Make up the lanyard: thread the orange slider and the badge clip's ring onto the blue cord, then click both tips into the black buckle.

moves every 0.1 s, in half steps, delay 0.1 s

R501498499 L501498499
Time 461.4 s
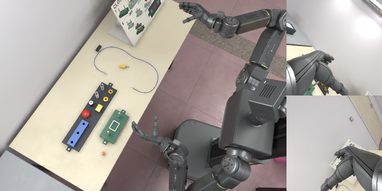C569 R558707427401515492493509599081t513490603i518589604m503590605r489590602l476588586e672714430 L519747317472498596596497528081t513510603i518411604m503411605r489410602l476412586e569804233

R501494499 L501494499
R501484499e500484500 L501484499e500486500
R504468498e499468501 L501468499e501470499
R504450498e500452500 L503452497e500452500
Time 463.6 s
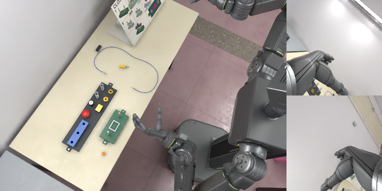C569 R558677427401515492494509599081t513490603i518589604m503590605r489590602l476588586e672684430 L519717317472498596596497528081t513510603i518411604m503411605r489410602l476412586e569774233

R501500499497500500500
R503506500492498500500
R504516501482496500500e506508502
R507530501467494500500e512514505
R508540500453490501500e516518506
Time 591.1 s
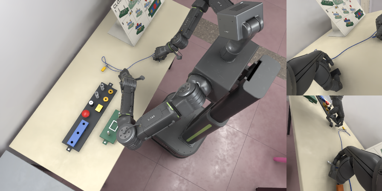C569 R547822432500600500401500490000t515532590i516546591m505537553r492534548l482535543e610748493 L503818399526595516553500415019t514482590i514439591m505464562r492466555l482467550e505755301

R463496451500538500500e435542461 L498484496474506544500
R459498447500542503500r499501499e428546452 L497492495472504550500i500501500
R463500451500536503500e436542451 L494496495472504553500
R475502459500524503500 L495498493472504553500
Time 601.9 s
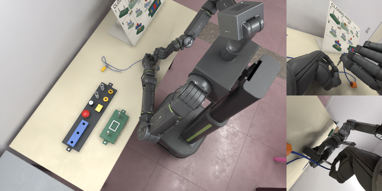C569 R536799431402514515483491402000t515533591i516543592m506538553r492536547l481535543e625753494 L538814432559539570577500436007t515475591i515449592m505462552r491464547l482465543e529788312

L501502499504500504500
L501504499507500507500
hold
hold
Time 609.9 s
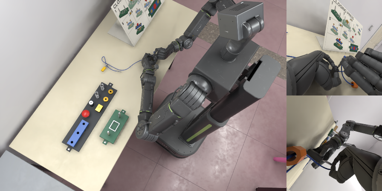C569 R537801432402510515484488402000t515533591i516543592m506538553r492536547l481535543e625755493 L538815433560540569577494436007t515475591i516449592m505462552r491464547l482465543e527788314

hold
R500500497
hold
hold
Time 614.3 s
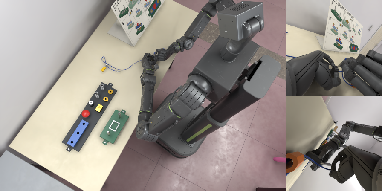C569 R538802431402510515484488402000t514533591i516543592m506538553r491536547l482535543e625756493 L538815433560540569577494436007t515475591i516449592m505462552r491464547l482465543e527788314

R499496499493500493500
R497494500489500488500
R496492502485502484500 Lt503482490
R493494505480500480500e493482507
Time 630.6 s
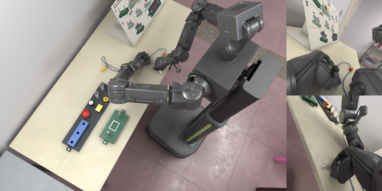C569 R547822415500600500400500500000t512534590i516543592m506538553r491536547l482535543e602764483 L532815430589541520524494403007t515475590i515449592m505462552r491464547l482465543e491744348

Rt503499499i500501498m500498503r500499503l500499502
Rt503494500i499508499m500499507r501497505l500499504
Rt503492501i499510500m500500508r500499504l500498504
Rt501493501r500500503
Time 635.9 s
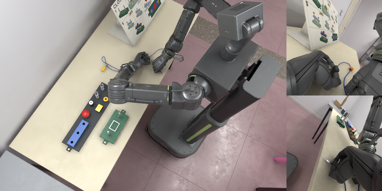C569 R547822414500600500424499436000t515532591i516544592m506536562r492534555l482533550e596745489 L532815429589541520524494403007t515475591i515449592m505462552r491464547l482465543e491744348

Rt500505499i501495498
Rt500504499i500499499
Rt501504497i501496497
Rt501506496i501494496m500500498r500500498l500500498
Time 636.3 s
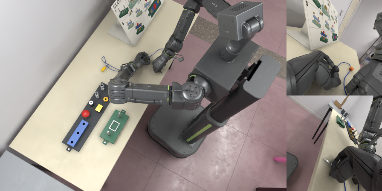C569 R547822414500600500424499436000t514533592i516543593m506536562r492534555l482533550e596745489 L532815429589541520524494403007t515475591i515449592m505462552r491464547l482465543e491744348

Rt501507496i502493496m500500497l501500498
Rt501506497r500500497
Rt500505497i500494497m500500497l501500498
Ri496496497m500500497r500500498
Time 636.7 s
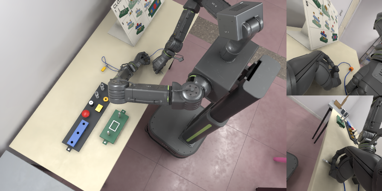C569 R547822414500600500424499436000t516533591i520543592m506537559r492534553l482533548e596745489 L532815429589541520524494403007t515475591i515449592m505462552r491464547l482465543e491744348

Rt500504498r500500498l500500498
Rt502503498i500497498l500501499
Rr500501499
R501498501
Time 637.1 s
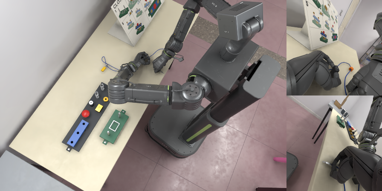C569 R547822414500600500424499436000t513533591i516543592m506537557r492534551l482533546e596745489 L532815429589541520524494403007t515475591i515449592m505462552r491464547l482465543e491744348

R504486501
R506472502503500503500m500500501
R505458507512502513500
R502450510524502527500
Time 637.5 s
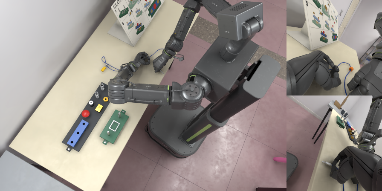C569 R547820414499600501423499436000t513533590i516543592m506536557r492535551l482534545e597743490 L532815429589541520524494403007t515475591i515449592m505462552r491464547l482465543e491744348

R499450513532502539500
R496454513536502543500t502504498i501496498e514518502
R495458514538504545500t502505498m500500499e508524497
R494460513538504545500i501495497m500501498r499501499l500500499e500522494
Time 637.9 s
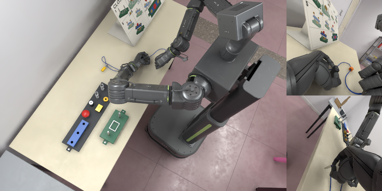C569 R546812417481597516423495436000t513533590i516543592m506536557r492535551l482534545e600745490 L532815429589541520524494403007t515475591i515449592m505462552r491464547l482465543e491744348

R494460513537504546500t503506498r499501498e500526492
R494462513537502546500t502507497i501494496m500500498l500500498e499530489
R490468515537502546500m500500498r500501498e509544487
R484472515539502546500r500501498l500501499e522562485
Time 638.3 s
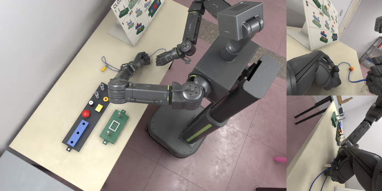C569 R544804421454580539425488435000t513533591i516543592m506537555r491535549l482534544e600751489 L532815429589541520524494403007t515475591i515449592m505462552r491464547l482465543e492744348

R477480517539504546500m500501498l500501499e534576480
R473486519539504546500e541576478
R467494519539504546500e543572476
R463498521538502545500e542566473
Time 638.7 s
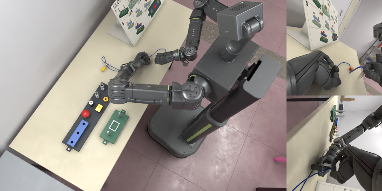C569 R540800424439558553427483434000t513533591i516543592m506538553r491536547l482535543e604761486 L532815429589541520524494403007t515475591i515449592m505462552r491464547l482465543e491744348

R462500522536502543500e541560475
R464502522532502539500e538552475
R473506519521502527500e531538480
R481510515512500513500e522522487
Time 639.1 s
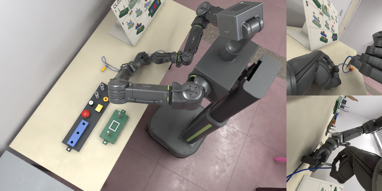C569 R533799428429529564430480431000t513533591i516543592m506538553r491536547l482535543e611771482 L532815429589541520524494403007t515475591i515449592m505462552r491464547l482465543e491744348

R489508509506500505500t503506497e512510495
Rt502504498i500496498m500500501l500500501
Rt502503498i500497498m500499502r500499502l501499502
Rm500499503
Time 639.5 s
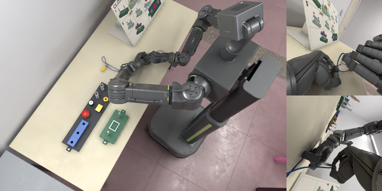C569 R530800430427520566431479430000t513533591i516543592m506538553r491536547l482535543e614774480 L532815429589541520524494403007t515475591i515449592m505462552r491464547l482465543e492744348

Rr500499502l501499502
Rm499500502
Rr500500501
Rm500500501
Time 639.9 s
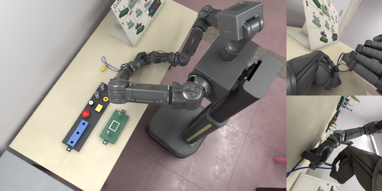C569 R530800430427520566431479430000t513533591i516543592m505537556r491535550l482534545e614774480 L532815429589541520524494403007t515475591i515449592m505462552r491464547l482465543e492744348

Rm500500501
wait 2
R500500497
R498502496e508510494
R500504494e514516491
R500506494e515518489
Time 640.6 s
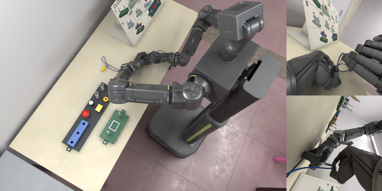C569 R530800430427520566431479430000t513533591i516543592m505537557r492535550l482534545e615776479 L532815429589541520524494403007t515475591i515449592m505462552r491464547l482465543e492744348

hold
R500504497
hold
hold
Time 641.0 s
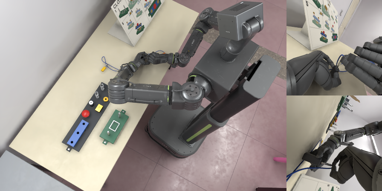C569 R530801429427520566431479430000t513533591i516543592m505537557r492535550l482534545e616777478 L532815429589541520524494403007t515475591i515449592m505462552r491464547l482465543e492744348

hold
hold
hold
R503500500
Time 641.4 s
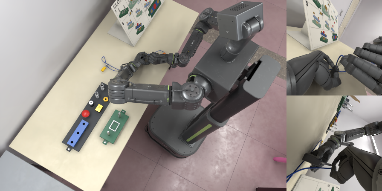C569 R530801429427520566431479430000t513533591i516543592m505537557r492535550l482534545e616777478 L532815429589541520524494403007t515475591i515449592m505462552r491464547l482465543e492744348

hold
R503502500
R501504499
R501504499
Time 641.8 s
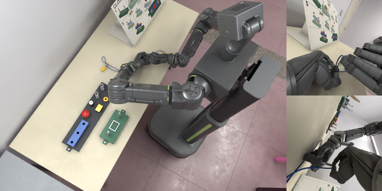C569 R530802429427520566431479430000t513533591i516543592m505537557r492535550l482534545e616777478 L532815429589541520524494403007t515475591i515449592m505462552r491464547l482465543e492744348

R501504499
hold
hold
hold
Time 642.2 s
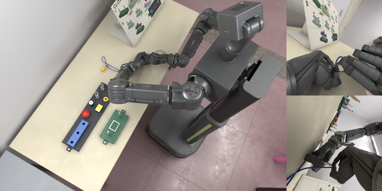C569 R530802429427520566431479430000t513533591i516543592m505537557r492535550l482534545e616778478 L532815429589541520524494403007t515475591i515449592m505462552r491464547l482465543e492744348

hold
hold
hold
R505488497497500497500
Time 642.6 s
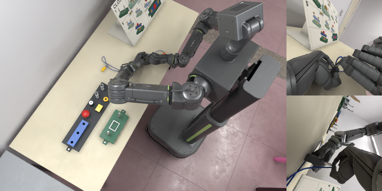C569 R530802429427520566431479430000t513533591i516543592m505537557r492535550l482534545e616778478 L532815429589541520524494403007t515475591i515449592m505462552r491464547l482465543e492744348

R511480491493502493500
R523482483479504484500
R534490474469506475500e522518487
R535500472460508467500e527524481
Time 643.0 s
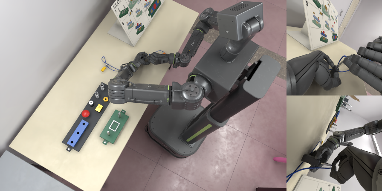C569 R532800427430529565429478433000t513533591i516543592m505537557r492535550l482534545e618778478 L532815429589541520524494403007t515475591i515449592m505462552r491464547l482465543e492744348

R530508476457510464500e530530476
R523514480455510463500e517520481
R519516482454510462500
R519518482454510462500
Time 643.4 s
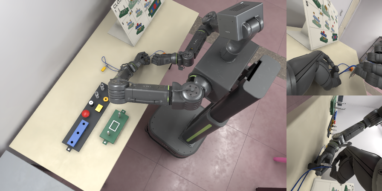C569 R537803423443559557421479443000t513533591i516543592m505537557r492535550l482534545e622782474 L532815429589541520524494403007t515475591i515449592m505462552r491464547l482465543e491744348

R519518482454510462500
R519520485455510463500
R519520485455510463500
R518522486455510463500e494490510
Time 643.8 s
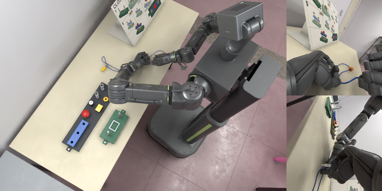C569 R541807420462583541413483453000t513533591i516543592m505537557r492535550l482534545e621782474 L532815429589541520524494403007t515475591i515449592m505462552r491464547l482465543e491744348

R516524488454510462500
R515532489454510462500
R514540491455510463500t502505498i501496497
R509546492460508467500t502504499i501496498
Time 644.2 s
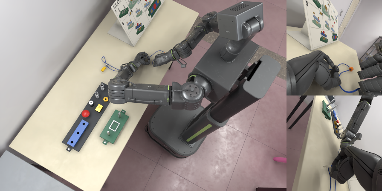C569 R544812418481596521409491461000t513533591i516543592m505537557r492535550l482534545e621781475 L532815429589541520524494403007t515475591i515449592m505462552r491464547l482465543e491744348

R508548494467506474500i501497498
R507542493478504483500
R507532493
R504518496497500497500
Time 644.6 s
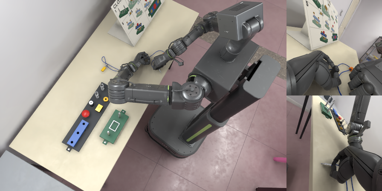C569 R546821416499600500406499466000t513534591i517543592m505537557r492535550l482534545e622781475 L532815429589541520524494403007t515475591i515449592m505462552r491464547l482465543e492744348

R503508497
hold
Rt502503498
hold
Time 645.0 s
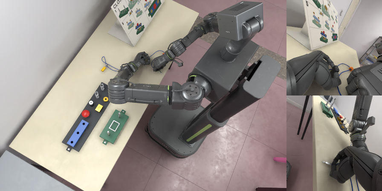C569 R546822415500600500406500466000t513534591i517543592m505537557r492535550l482534545e623782475 L532815429589541520524494403007t515475591i515449592m505462552r491464547l482465543e492744348

hold
Rt502502498i500498498m500500501r500499501l500500501
Rt502499499i499503499m500500503r500500502
Rt501494500i498508500m500500504l500500501
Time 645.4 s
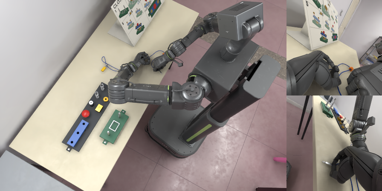C569 R546822415500600500406500466000t513533590i516543592m505537557r492535551l482534546e623782475 L532815429589541520524494403007t515475591i515449592m505462552r491464547l482465543e492744348

Rt501493500i498510500m500500502r500500502l500500501
Rm500500502l500500501
Rr500500502l500500501
Rl500500501
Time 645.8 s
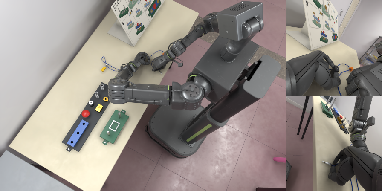C569 R546822415500600500406500466005t514527590i515552591m505537561r492535553l482534547e623782475 L532815429589541520524494403007t515475591i515449592m505462552r491464547l482465543e492744348

Rm500500501l500500501
Rr500499501l500500501
hold
Rl500500501
Rr500500501
R501498499500494500500
R501496499500484500500l501499501
R501494499500472500500
